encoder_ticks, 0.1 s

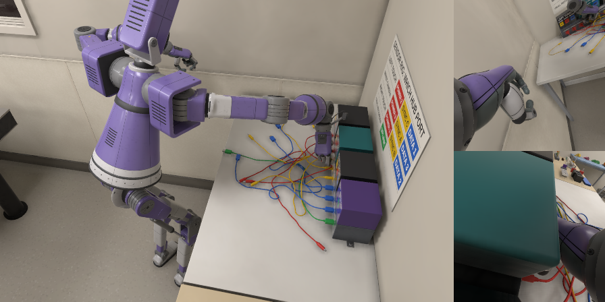R joints 104 51 -115 47 -97 85 -14, 475 -568 23, 23 -22 -95, -92 -36 -14, 0, tips 13 36 106, 19 55 108, 6 45 63, -10 43 56. L joints 106 81 -89 133 71 -42 22, 427 190 188, 14 -12 -98, -77 60 -19, 7, tips 17 -31 106, 18 -63 108, 6 -43 74, -10 -40 66. Torso joints 464. Base. Camera -531 -922 1041, 53 49 -69, 66 -75 -3
3227,2627,737,2587,947,3015,1884,0,13,36,106,19,55,108,6,45,63,-10,43,56,3258,2972,1038,3565,2856,1575,2293,7,17,-31,106,18,-63,108,6,-43,74,-10,-40,66,464,0,0,2048

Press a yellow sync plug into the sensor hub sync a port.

3211,2604,742,2520,955,3004,1842,0,21,59,90,24,32,91,6,44,63,-10,42,56,3258,2965,1039,3563,2852,1571,2300,7,17,-31,106,18,-63,108,6,-44,75,-10,-40,66,464,0,0,2048
